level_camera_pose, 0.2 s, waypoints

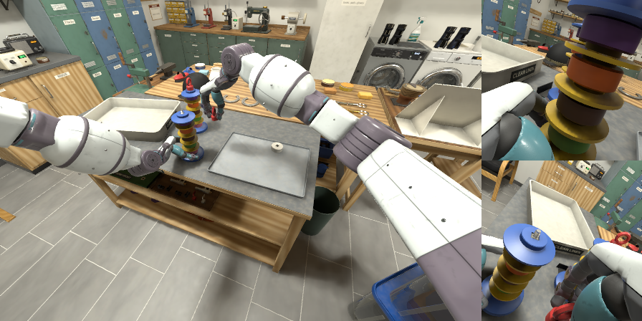R -111 391 679, 1 100 1, -81 0 59, 22, tips 21 34 153, 34 77 155, 9 75 154. L -237 565 646, 65 64 41, 44 12 -89, 86, tips 29 -6 153, 30 -110 155, 10 -114 153. Base. Head -2 45. Camera 600, 0 70 71, 100 0 0
R472598420501600501419500559022t500500500i500500500m500500500 L441641411565564541544512411086t500500500i500500500m500500500 B500500500 E500500

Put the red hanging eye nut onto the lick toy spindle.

R463588423501600501412501547007t503518496i498490497m499493497 L441646411565565540545510411085t493499500i500501500m496502501
